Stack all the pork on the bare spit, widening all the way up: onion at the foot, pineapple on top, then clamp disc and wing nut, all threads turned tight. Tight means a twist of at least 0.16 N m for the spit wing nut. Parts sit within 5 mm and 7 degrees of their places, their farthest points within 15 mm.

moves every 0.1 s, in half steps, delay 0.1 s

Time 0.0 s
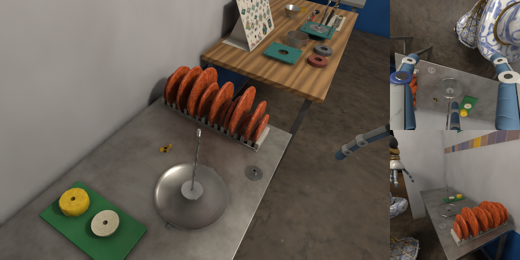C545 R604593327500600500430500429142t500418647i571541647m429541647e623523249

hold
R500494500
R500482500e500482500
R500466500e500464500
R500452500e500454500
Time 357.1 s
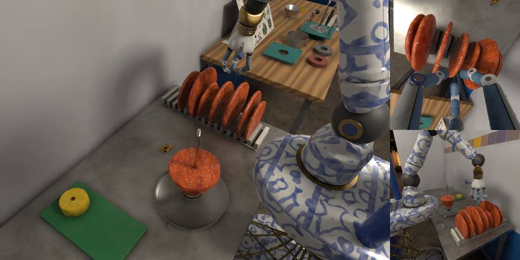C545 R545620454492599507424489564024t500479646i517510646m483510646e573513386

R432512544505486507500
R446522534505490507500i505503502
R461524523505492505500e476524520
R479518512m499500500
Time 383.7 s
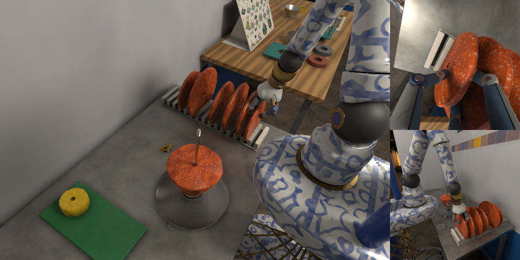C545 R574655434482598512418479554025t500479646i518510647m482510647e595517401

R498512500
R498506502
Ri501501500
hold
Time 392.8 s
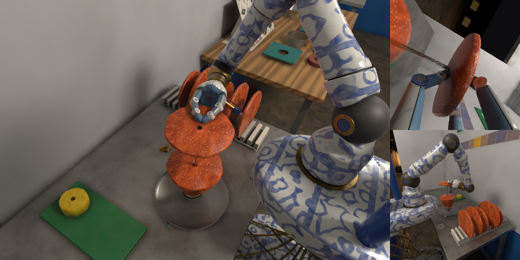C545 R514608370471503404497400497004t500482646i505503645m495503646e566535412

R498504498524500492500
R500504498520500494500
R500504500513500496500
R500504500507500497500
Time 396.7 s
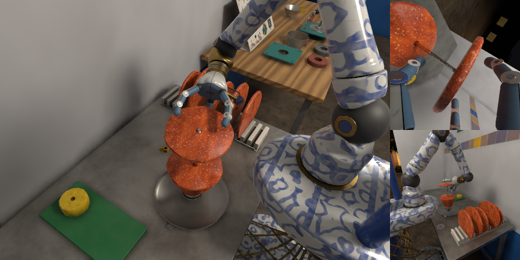C545 R514611371474540412487408462124t500430647i560535647m440535647e569521398

R500498500520500494500
R500498500522500494500
R500500502522500494500
R500498502522500494500
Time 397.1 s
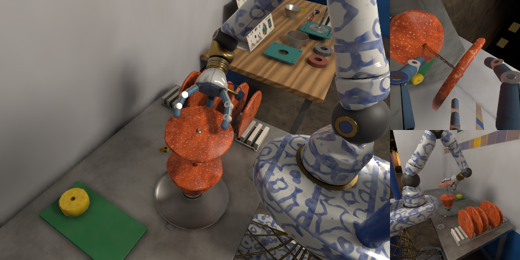C545 R514611371475554419483416449124t500430647i560535647m440535647e571516392

R500498500522500494500
R500496500524500494500
R500496500524498494500
R500496500522498494500
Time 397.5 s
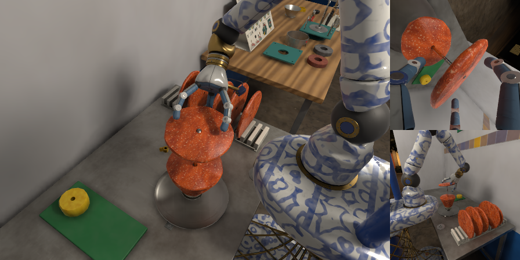C545 R515611372478567429480426436124t500430647i560535647m440535647e573512384

R500498500522500494500
R500496500522500494500
R498496498522500494500
R498496498522500494500
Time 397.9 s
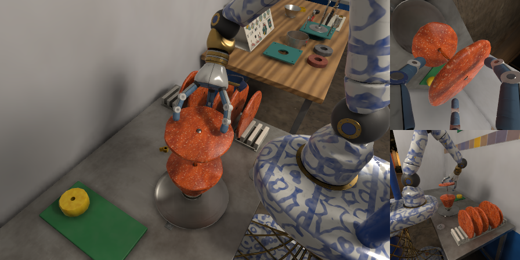C545 R515611372482578440477437426124t500430647i560535647m440535647e576509377

R498496498522500494500
R500494498522500494500
R500496498520500494500
R500496498520500494500
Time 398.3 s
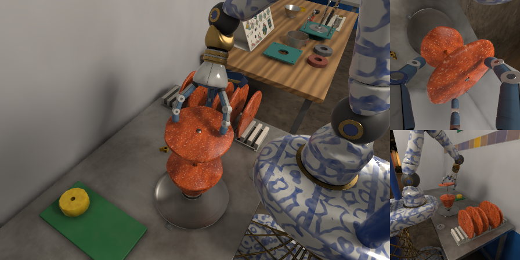C545 R514610372485587453474450417124t500430647i560535647m440535647e579506371

R498496498517500495500
R498494498517498495500
R499494496515498495500
R499496496515500497500
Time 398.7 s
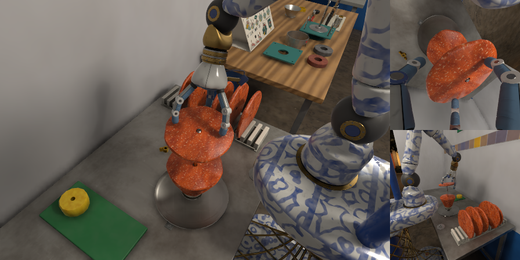C545 R514610372489593464473462411124t500430647i560535647m440535647e581505366

R497496495513500496500
R499496496511500496500
R498498498509500498500
R500502498
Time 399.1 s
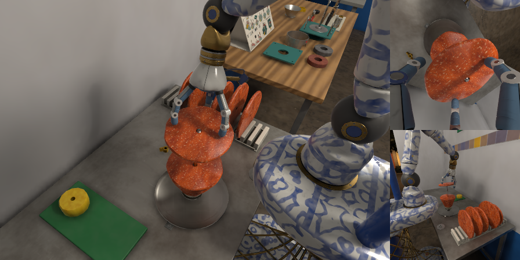C545 R514609371492596472472471408124t500430647i560535647m440535647e582504364

R502506500
R501512504
R501516504
R500518502i500499500
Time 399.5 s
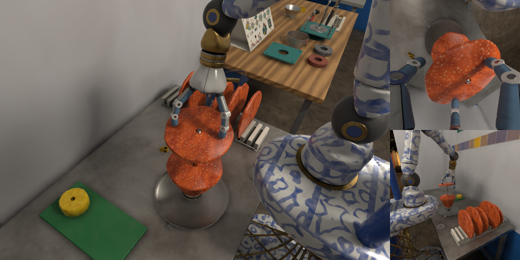C545 R514610372492596473473472408125t500430647i561536647m440536647e582504364

R500520502m499498500
R500516502
R500510502i500497500m499497500
hold
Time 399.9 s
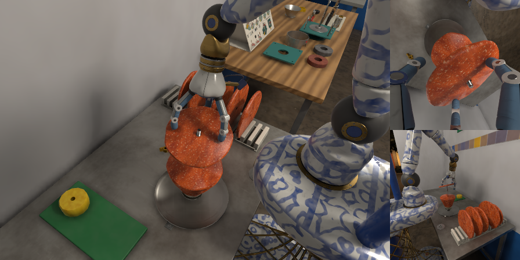C545 R514613372492596473473472408125t500430647i561537646m440537647e580505365

Ri500496500m499496500
hold
Ri499496501
hold
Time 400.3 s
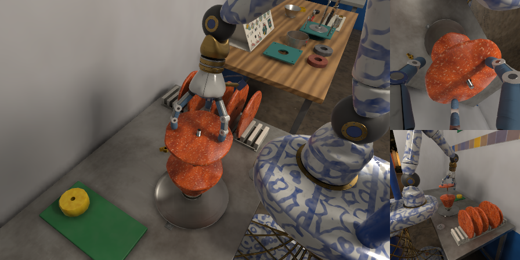C545 R514614372492596473472472408125t500430647i562535646m438535646e580505365

R500506500m501498500
R500516500
R500534500
R500558500i498498501m502499501
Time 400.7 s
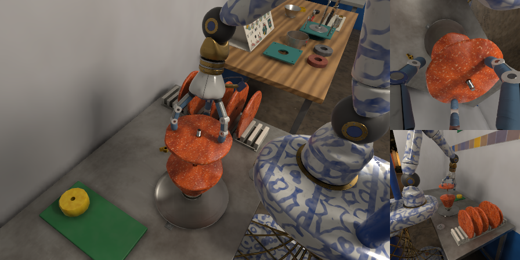C545 R514616372492596473473472408125t500430647i562535646m438534646e579505366

R500578498
R500588498
R500586498
R500576498i497497501
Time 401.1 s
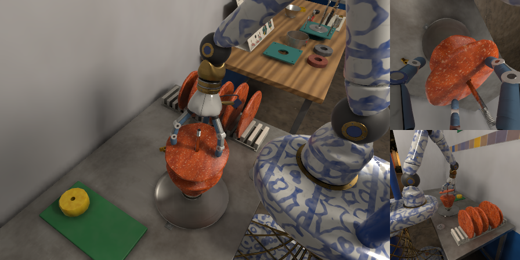C545 R514631371492596473473471408126t500430647i561535647m438536646e571509372

R500562498m503497501
R500548500
R500534500i497497500
R500522500m504498501
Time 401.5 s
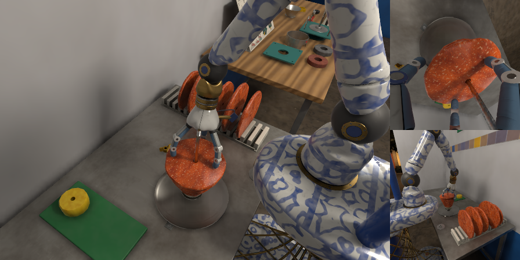C545 R514642371492596473473472408125t500430647i562534647m438535646e563514378

R500514498
R500512498i496498501
hold
Rm505497502
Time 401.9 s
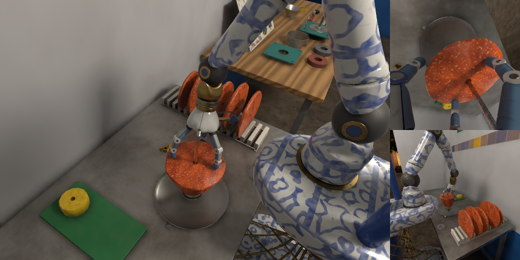C545 R514643372491596472473471408126t500430647i562535646m438536646e562515379

Ri495498502m505496502
R498508498
R500502500
R501492504i495497502m506496501
R507476518i495497502m506496501
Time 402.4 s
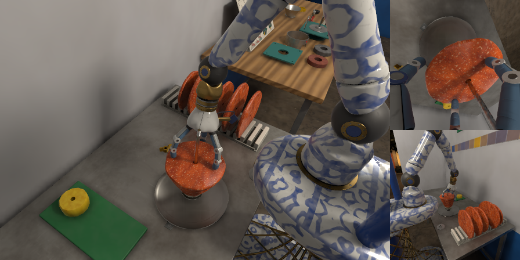C545 R514643372491596472473471408124t500430647i561535646m439535647e562515379

R511460537t500503500i496498500m503498500
R517450560502504498500t500509500i494497499m504498499
R518448575500508498500t500511500i492496499m508496499
R519450581501518496500t500510500i491495500m509495500
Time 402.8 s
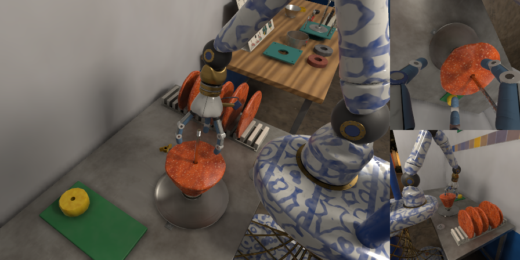C545 R517634381492596474471473408110t500436647i553531647m445531647e568512377

R516454585501528494500t500508500i490494500m510494500
R510458584504538493500t500506500i490494500m510494500
R504462582504544493500t500506500i490494500m510494500
R499464587504548493500t500506500i490494500m510494500
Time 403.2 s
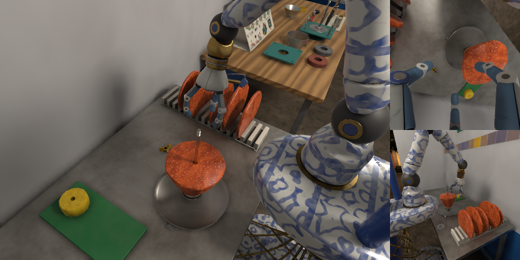C545 R520625398490597477450475417086t500446647i542525647m457525647e574509377

R494464595504550491500t500507500i490494500m510494500
R489466600504550491500t500508500i489494500m511494500
R486468603504548491500t500511500i489494500m511494500
R483470605504550493500t500512500i489493500m511494500e471522525
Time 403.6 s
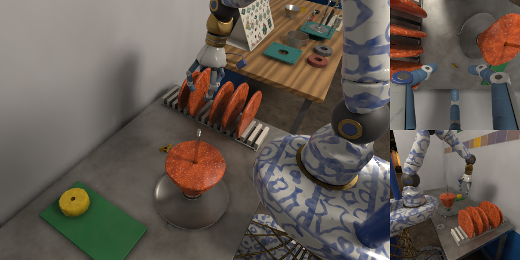C545 R518617418489598483423480440062t500454647i531518647m469518647e573510380

R482476602504550493500t500512500i489493500m511494500
R480480600504550491500t500513500i495497500m505497500
R482484600504552491500t500513500i495497500m505497500
R482490600505552493500t500507499i497498499m502499499
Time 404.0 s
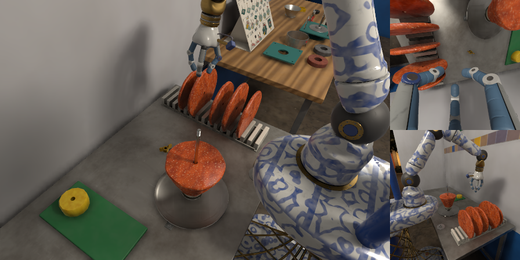C545 R515612440490599488405487471036t500470647i520512647m479512647e567516387

R481496596505552493500t500509496i485492493m515491493
R480504592505550493500t500503500i499500500m502499500
R481514588505550493500t500506498i494496497m506496497
R486524581504550493500t500496502i506503503m494503503
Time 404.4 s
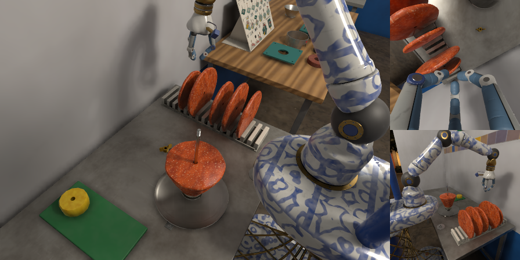C545 R511612460493600495401493508019t500478645i513508645m487508644e558526396

R488530571504550493500t500500501i505503502
R491538557505548493500i505503502
R493542544505544493500
R499538528503534494500
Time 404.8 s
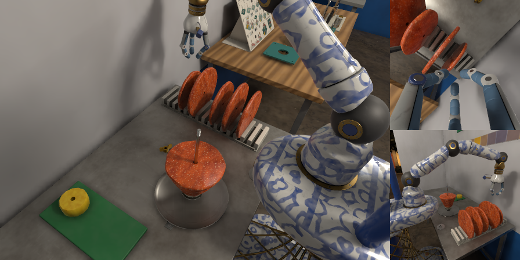C545 R509619474498600498409498542025t500478646i517510646m482510646e551540405

R498532518503524496500
R500520508
R500510502502504500500
R500502500
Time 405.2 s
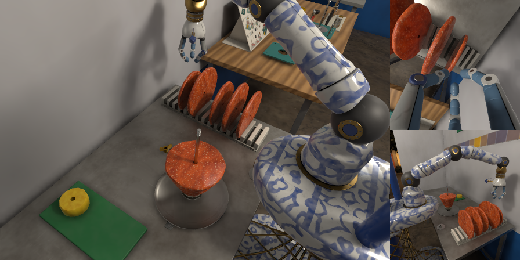C545 R509624478500600500416500555026t500479646i518510647m482510646e549547408

R500500500
R500500500500500500500
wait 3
R500504500
R500510502
R500522502
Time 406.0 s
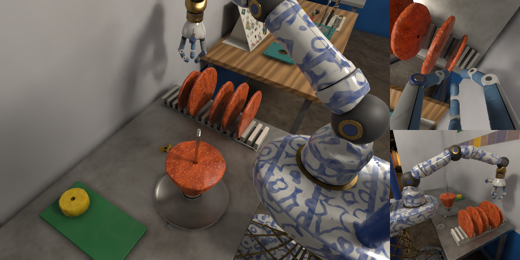C545 R509625478500600500416500555026t500479646i518510647m482510646e549547408

R501534504
R502546502
R500552500
R500554500
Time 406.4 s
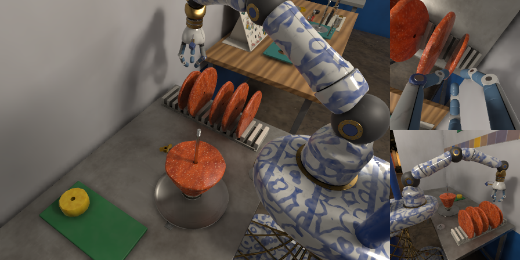C545 R509632478500600500416500555026t500479646i518510647m482510646e548549410

R500556500
R502558500
R500558498
R500554500
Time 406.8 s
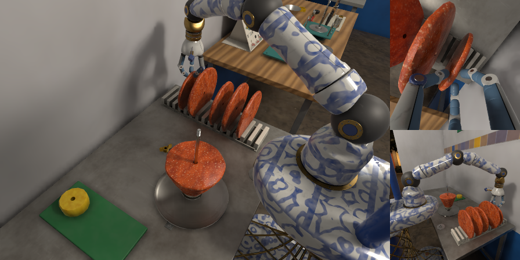C545 R509643478500600500416500555026t500479646i518510647m482510646e546554411

R500548500
R500536500
R500526500
R500514500
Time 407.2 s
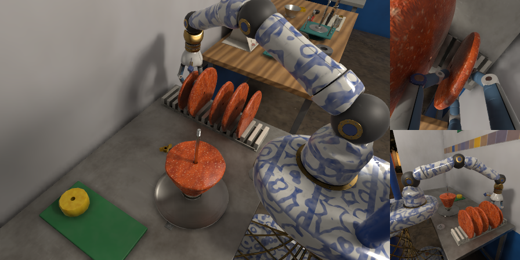C545 R509654478500600500416500555026t500479646i518510647m482510646e545559413

R502506500
hold
R500500500
Rt500502500i498499500m502499500
Rt500505500i496498500m504498500
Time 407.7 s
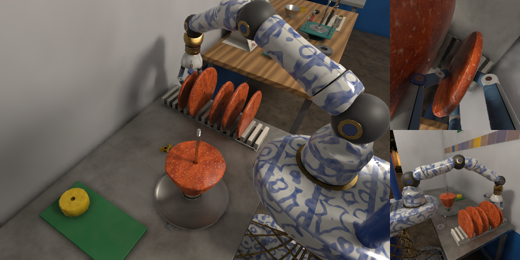C545 R509656478500600500416500555026t500479646i518510647m482510646e545560413

hold
Rt500505500i496497500m504498500
Rt500499500i496497500m504497500
Rt500499500i495497500m500500499
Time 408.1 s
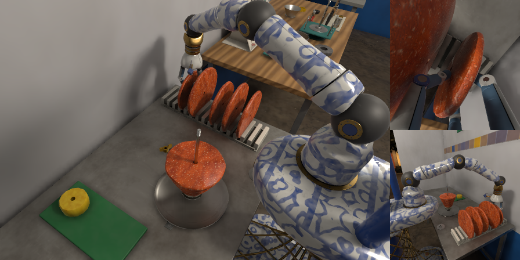C545 R509656478500600500416500555018t500483647i514509647m485509647e545560413

Ri495497500m499500500
Ri495497500
Ri494496499
Ri494496499
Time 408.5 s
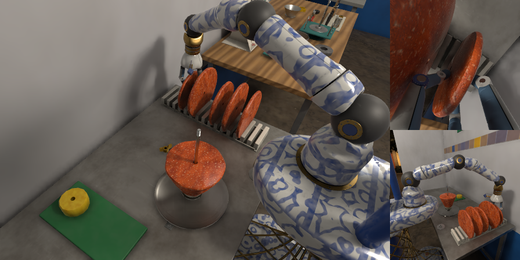C545 R509656478500600500416500555016t500481647i510507648m485508647e545560413

Rt500502499i497497498m502499499
Rt500512495i487491491m513493493
Rt500521490i478485482m523487485
Rt500525485i472482474m527484479
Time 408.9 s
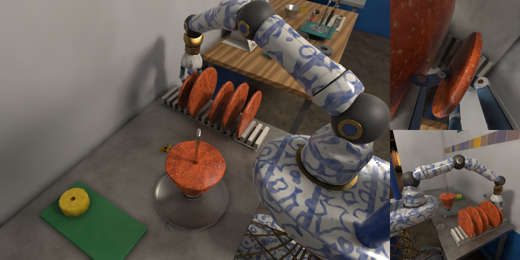C545 R509656478500600500416500555008t500482647i505506646m491506644e545560413

Ri475482477m522486482
Rt500524486m521486483
Rm522486483
hold
hold
Ri476481478
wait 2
R500492500
R500484500
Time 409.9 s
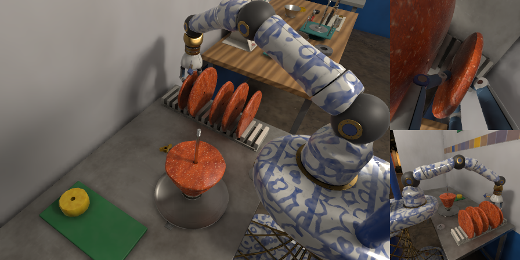C545 R509656478500600500416500555005t500484646i504505645m494506643e545560413

R500474500
R502464498
R502450498
R502440498
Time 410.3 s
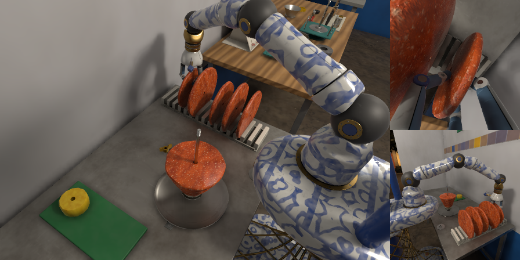C545 R509651478500600500416500555005t500484646i504505645m494506643e546558412

R502430498497496506500i477481478
R505426493496492511500
R513420486492486521500
R517420475488478528500e552432494
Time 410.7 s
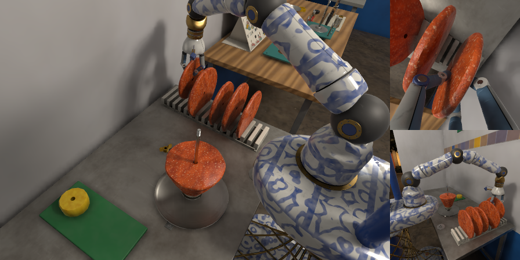C545 R510638478496600499415497552005t500484646i504505645m494505643e549549411

R523420468487474534500
R523422458484472538500
R521420445484470538500t500524486i477480479
R519420434484470538500
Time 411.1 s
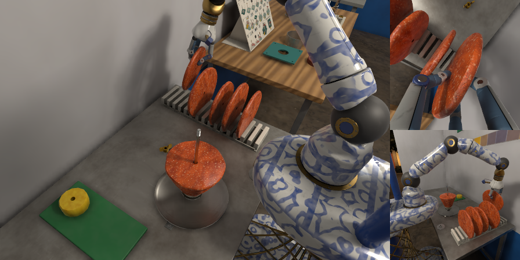C545 R513622471474596488410481538005t500484646i504505645m494505643e562535409

R515422423484472538500
R514426417484472538500
R513432413484470538500
R511436411484470540500
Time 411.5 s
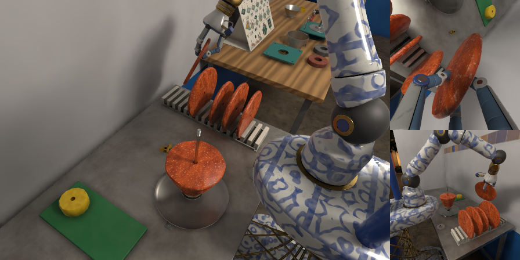C545 R515606455454584472411459523004t500484646i504505646m494505643e575523404

R510442406482470539500
R508448406482468539500
R507454403482468541500
R505460401484468542500
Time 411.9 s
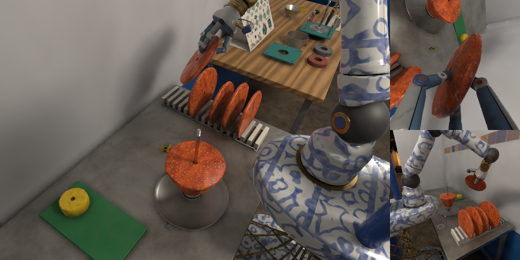C545 R517594435441566453422438510004t500484646i504505646m494505643e584517399

R503468401484468540500
R501476400482468539500i478480479
R499484400482470539500
R497492400482470539500
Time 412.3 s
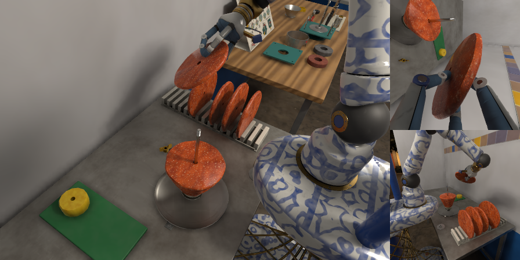C545 R517587414438542434442419502004t500484646i504505646m494505643e588515396

R495502399484470540500
R495514403484470540500e477524532
R493526409484470540500
R492538419484470540500
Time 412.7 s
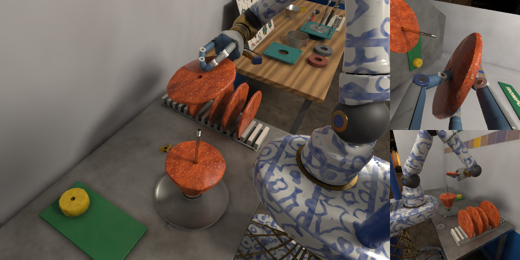C545 R516586392445518418467406502004t500484646i504505646m494505643e586517400

R490550429484470540500
R492556439485472536500
R493554454488476530500t499525485i479479479
R494546466491482523500
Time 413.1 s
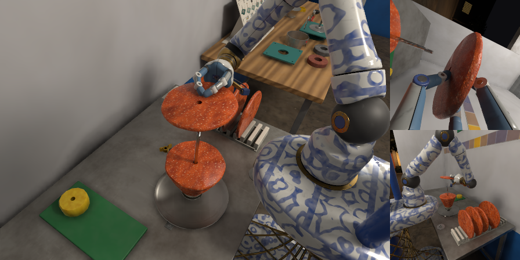C545 R515596377462496408493401508004t500484646i504505646m494505643e577531413

R496530481495490513500t500524486i474483476
R498516491
R500506498500500502500
hold
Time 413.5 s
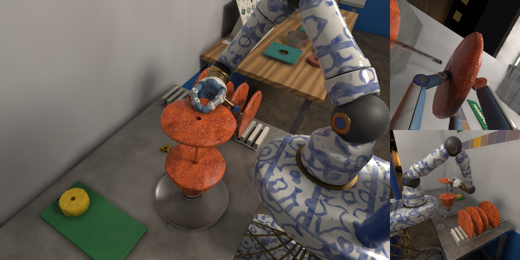C545 R514603372471488405503401512004t500484646i504505646m494505643e572541419

hold
hold
hold
R502500498
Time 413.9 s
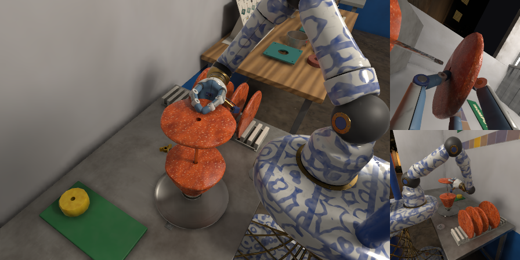C545 R514603372471488405504401511004t500484646i504505646m494505643e572541420

R502502498500500500500
R504506499502500500500
R504508499504500499500
R505510497504500499500
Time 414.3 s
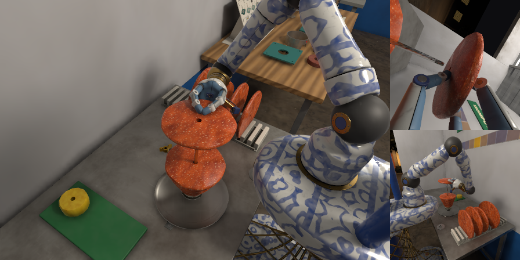C545 R514604372471489405504401511004t500484646i504505646m494505643e572541420

R505510497504500501500
R502512498
R500512500502500500500
R500508500504500499500
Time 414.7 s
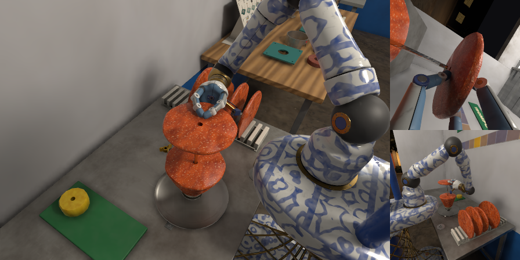C545 R515606371471492405504400508004t500484646i504505646m494505643e572542420

R500504498511500496500
R500500498517500495500
R500502498522498494500i475481476
R500502500526498493500
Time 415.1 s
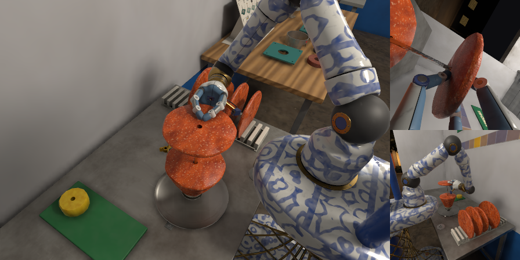C545 R515608371471499404501400500004t500484646i504505645m494505643e572539418

R498504500526500493500i475482476
R500504500522502494500
R500504500515500495500
hold
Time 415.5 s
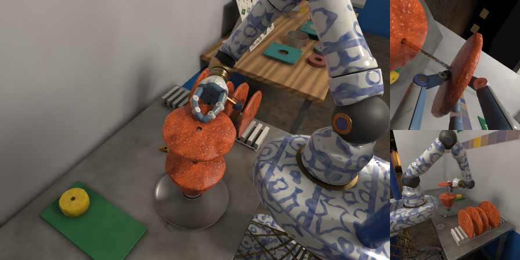C545 R515609371472516406497401484005t500484646i504506646m494506643e573531412

R500502502504500499500
hold
hold
Rt500512494i486490490m511492492
